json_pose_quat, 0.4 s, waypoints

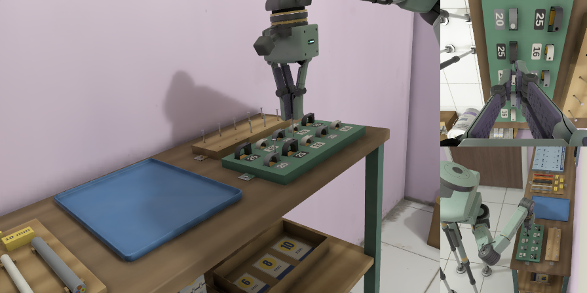R 533 -2 97, 0 0 -100, 100 0 0, 5. Base. Camera 150 525 268, 71 -62 -33, -68 -72 -13
{"arm": {"position": [0.533, -0.002, 0.097], "rotation": [0.002, -0.708, -0.707, -0.001], "gripper": 0.005}, "base": [0.000, 0.000, 0.000]}

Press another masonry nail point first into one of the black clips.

{"arm": {"position": [0.532, -0.003, 0.093], "rotation": [0.002, -0.704, -0.710, 0.000], "gripper": 0.000}}
